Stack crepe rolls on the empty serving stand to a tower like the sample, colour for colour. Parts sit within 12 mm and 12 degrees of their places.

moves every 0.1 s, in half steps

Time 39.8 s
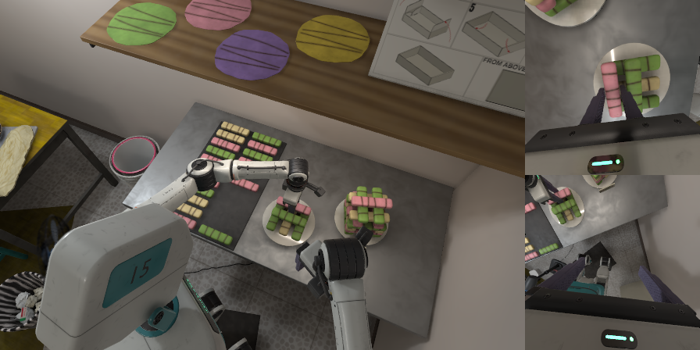C559 R528693289500600500560500420128e529653219 L522779383500600500459500409036e447717382

L495454503
L471450518
L445460533
L429474545
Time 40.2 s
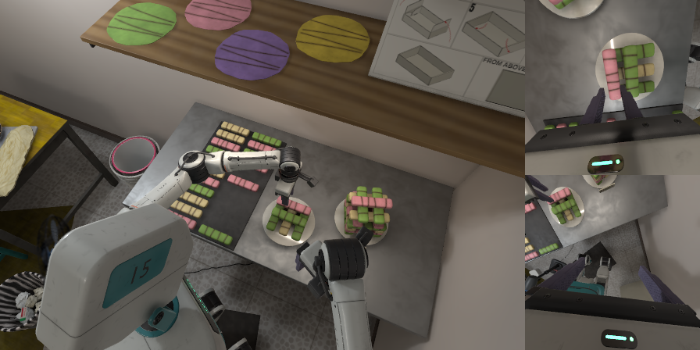C559 R528693289500600500560500420128e529653219 L516770386501600501459501409036e441714387

L422488549
L420498549
L420502549
L421504550e423496528
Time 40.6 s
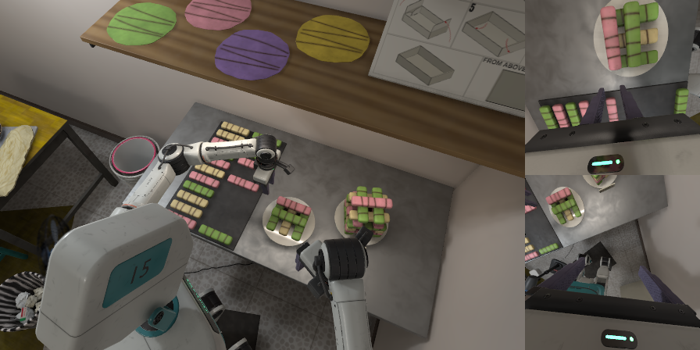C559 R527693289500600500560500420128e529653219 L496769399501600501459501409036e424715396

L421508550
L421516548498502501500
L425524546
L436528541
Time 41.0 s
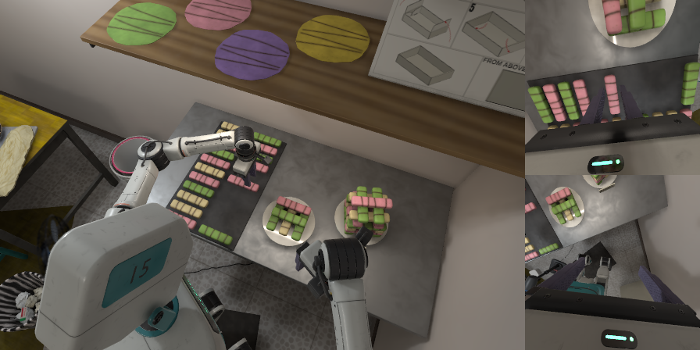C559 R527693289500600500560500420128e529653219 L479773409501600500458500409036e406715400

L450528533
L466526521
L478522513
L490520506
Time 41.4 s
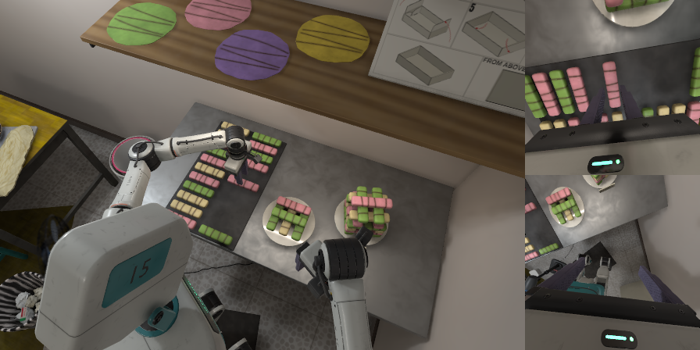C559 R527693289500600500560500420128e529653219 L472778413501600500458500409036e398716400

L497518502
L500512500
hold
L500500500
hold
L500502500
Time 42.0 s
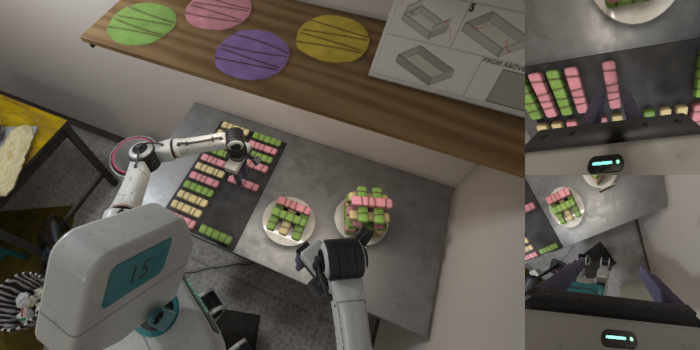C559 R527693289500600500560500420128e529653219 L472781413500600500458500409036e398717400

L503518501
L503534501
L502538499
L500532500500500500495
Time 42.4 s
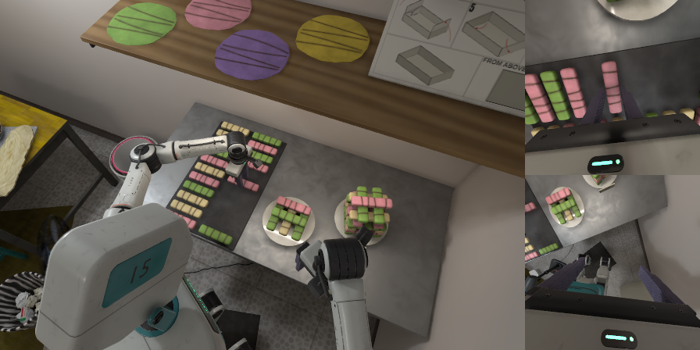C559 R528693289500600500560500420128e529653219 L472785413500600500458500409036e398719399

L500522500
L500514500
L500506500
L500504500
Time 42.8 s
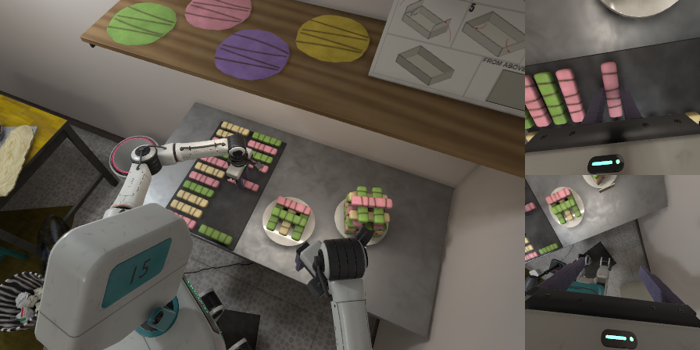C559 R527693289500600500560500420128e529653219 L472790413500600500458500409033e398721399

hold
hold
hold
hold
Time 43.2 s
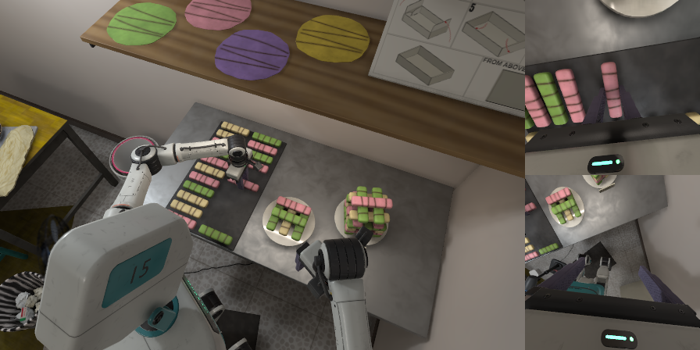C559 R527693289500600500560500420128e529653219 L472790413500600500458500409032e398721399

L500476500
L502448496
L515432482e510474505
L527434463e524476504
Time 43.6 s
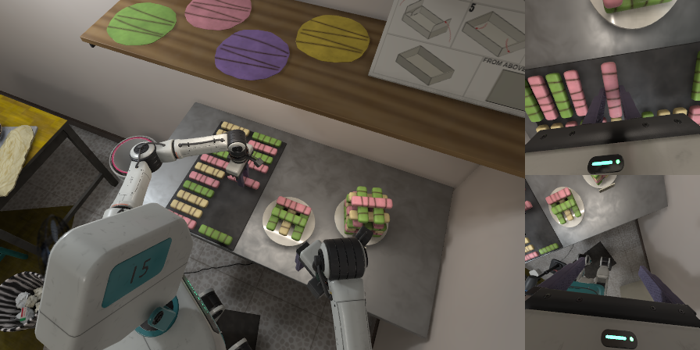C559 R527693289500600500560500420128e529653219 L474779411500600500459500409032e399717400

L539444448e536482502
L548458436e550492498
L553474428
L553484426
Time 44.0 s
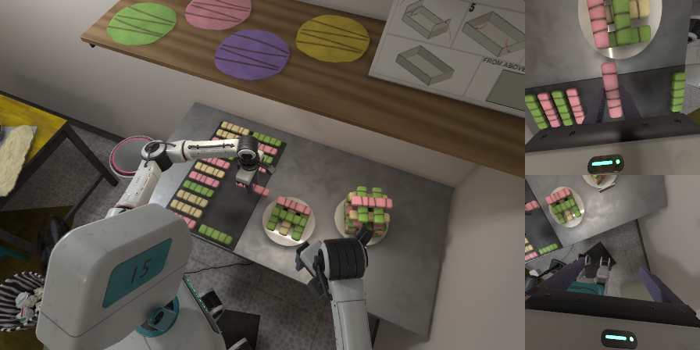C559 R528693289500600500560500420128e529653219 L483771398500600500458500409032e409715399

L553492426
L553498426500500500500
L555502425
L555502425
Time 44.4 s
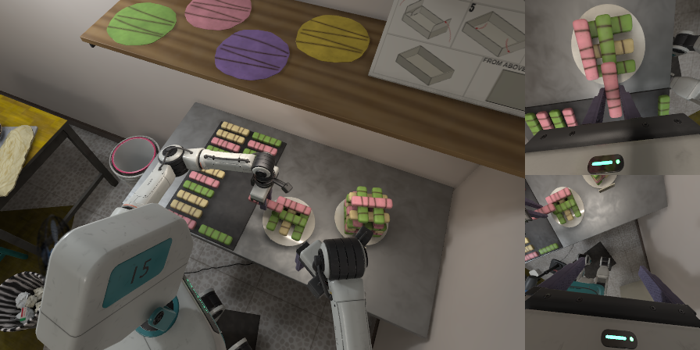C559 R528693289500600500560500420128e529653219 L497770380500600500459500409032e423717396

L553502426
L553502428500498500500e561500470
L547504434e557494470
L540504446
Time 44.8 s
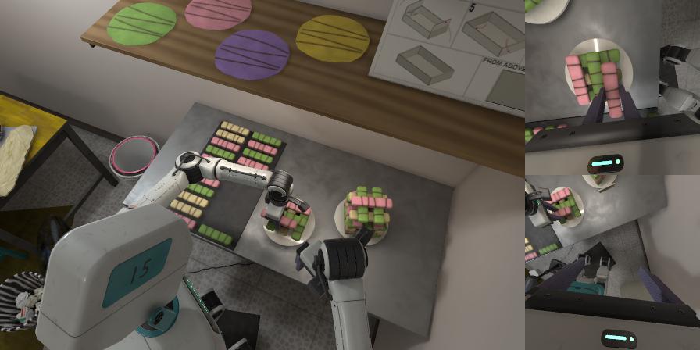C559 R528693289500600500560500420128e529653219 L507771366499600500459500409032e437717389

L528506462
L518508475
L509514488
L502518496
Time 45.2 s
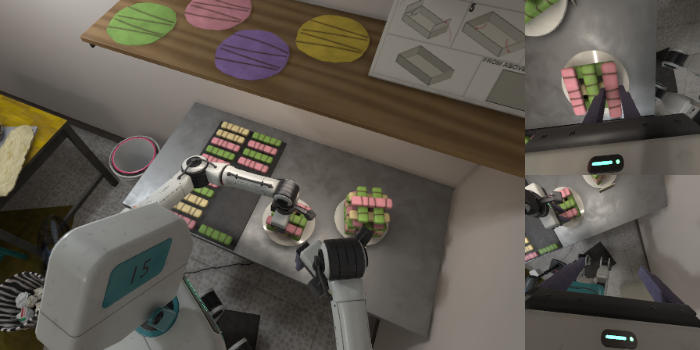C559 R528693289500600500560500420128e529653219 L511774360500600500459500409032e442718385

L500512500
hold
hold
L500516500
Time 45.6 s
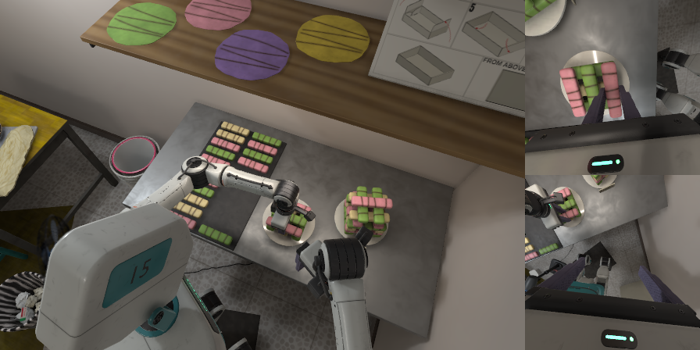C559 R528693289500600500560500420128e529653219 L512775360500600500459500409032e442719385

L500532500
L500530500
L501514502500500500504
L500506500
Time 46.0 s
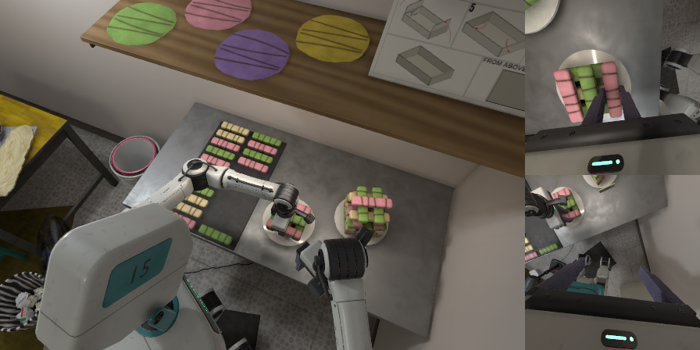C559 R528693289500600500560500420128e529653219 L512780360500600500459500409032e441721385

L500502500
hold
L500494500
L500474500
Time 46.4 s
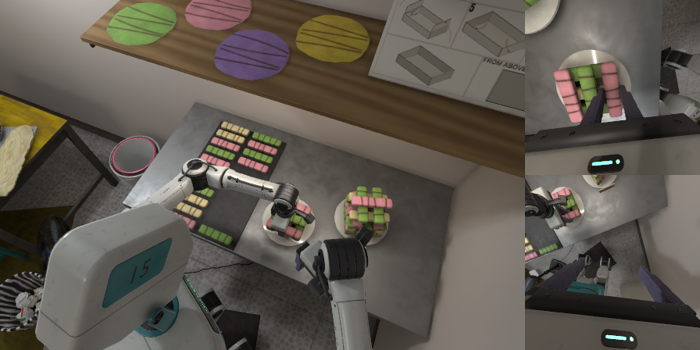C559 R528693289500600500560500420128e529653219 L511779360500600500459500409036e441721385

L497454507
L486450532
L475460559
L470476579
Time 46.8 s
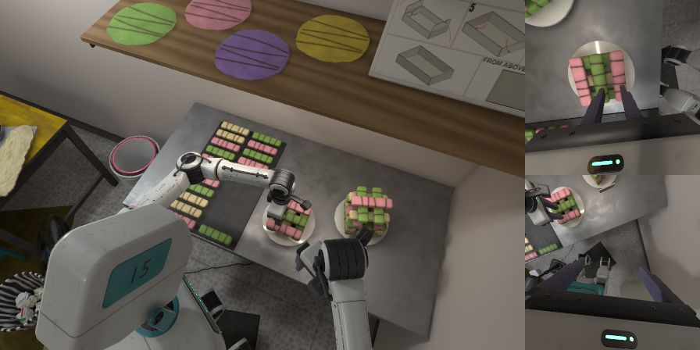C559 R527693289500600500560500420128e529653219 L508770369500600500459500409036e438717388

L468488587
L467496588
L465500589
L465502589e454490521
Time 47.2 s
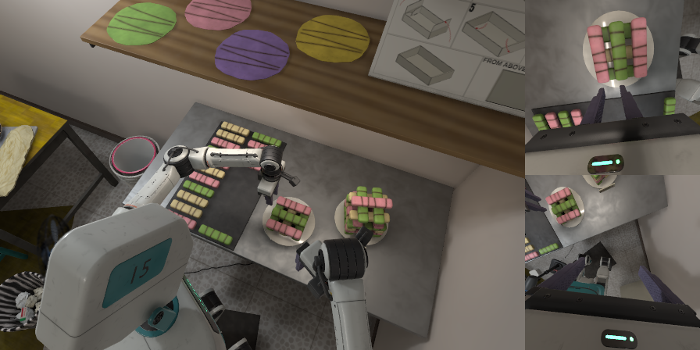C559 R527693289500600500560500420128e529653219 L500769389500600500459500409036e428715394

L467500588e459486518
L467502588502502499500
L467506588
L465510589
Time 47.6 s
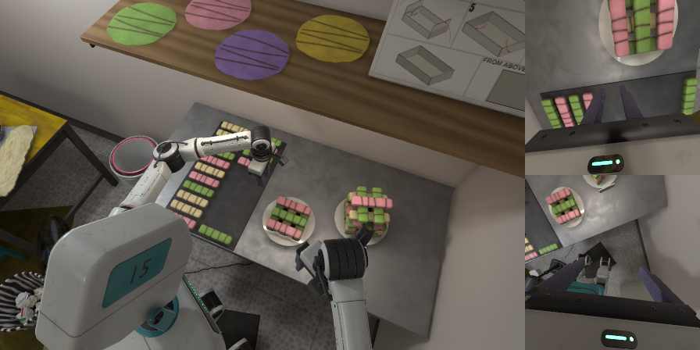C559 R527693289500600500560500420128e529653219 L493770406500600500458500409036e420713397

L467516588
L467520585
L468522582
L472522573
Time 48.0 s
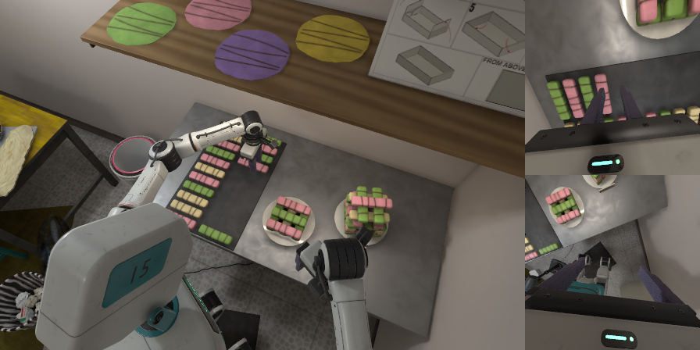C559 R527693289500600500560500420128e529653219 L485774427500600500458500409036e416714398

L478522560
L485520542
L490516527
L497516514
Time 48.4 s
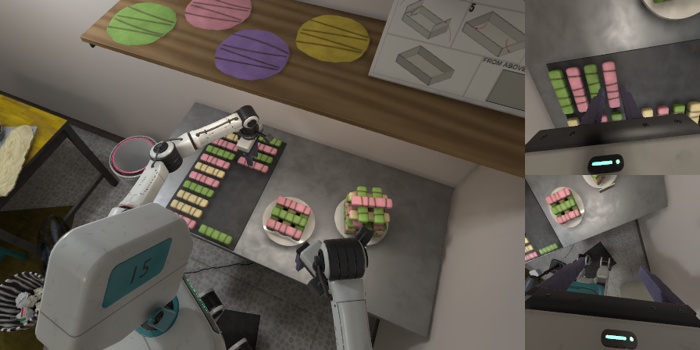C559 R528693289500600500560500420128e529653219 L482778435500600500458500409036e417714398

L500518504
L500512500
hold
hold
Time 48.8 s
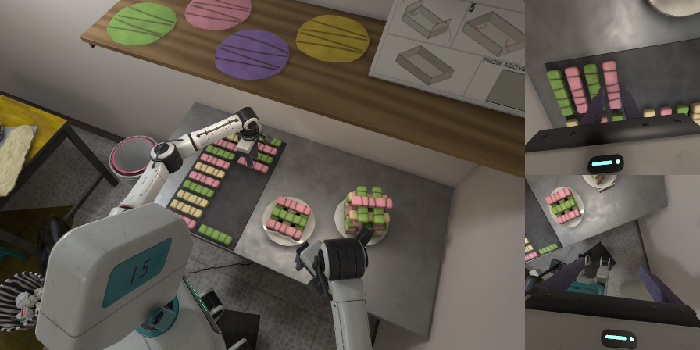C559 R528693289500600500560500420128e529653219 L482780435500600500458500409036e417715398

L499518498
L497536499
L498538501
L500530500500500500495
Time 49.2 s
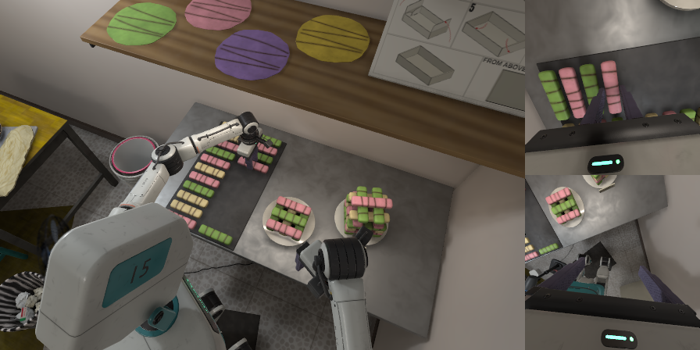C559 R527693289500600500560500420128e529653219 L481787435500600500458500409036e416718397

L502522499e502502499
L500516500
hold
hold
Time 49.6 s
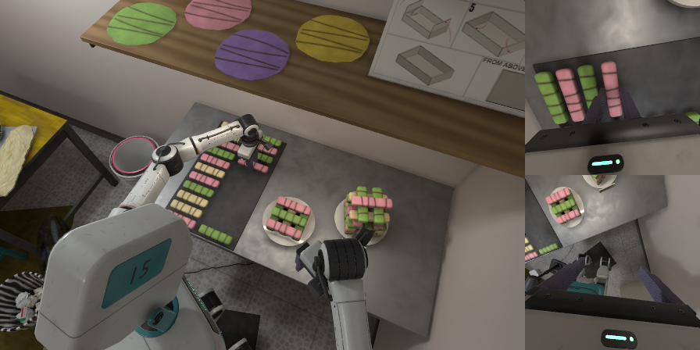C559 R527693289500600500560500420128e529653219 L482789435500600500458500409032e417718397

hold
hold
hold
L500478500
L502452496500498500500
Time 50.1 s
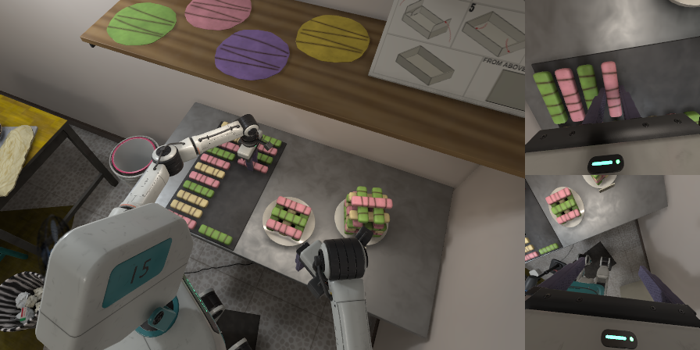C559 R528693289500600500560500420128e529653219 L481788435500600500458500409031e417718397

L515434475500484500500
L527434448500470500500
L537444431500456500500
L543458420498448501500
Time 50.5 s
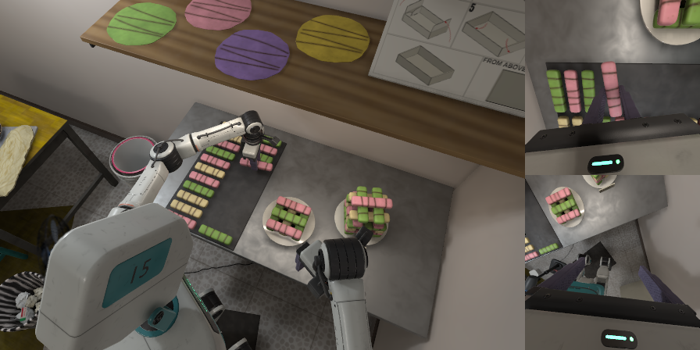C559 R527693289500600500560500420128e529653219 L487775425500600501479501402031e417714398

L547466415498444501500e528492492
L548472413500444500500
L547482411500444500500
L547490411497442499500
